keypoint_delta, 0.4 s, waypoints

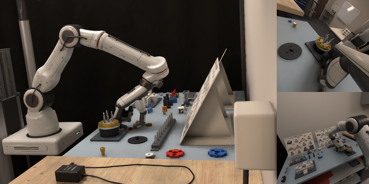R -73 421 1358, -4 100 -1, -99 -4 -13, 9, tips 24 45 155, 25 89 157, 9 61 105, -14 57 93, -30 56 85. Base. Camera 424, -2 19 98, 100 9 0

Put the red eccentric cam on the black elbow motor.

R500500500492500499508500501t500505500i501492500m500501500r500500500l500500500 B500500500
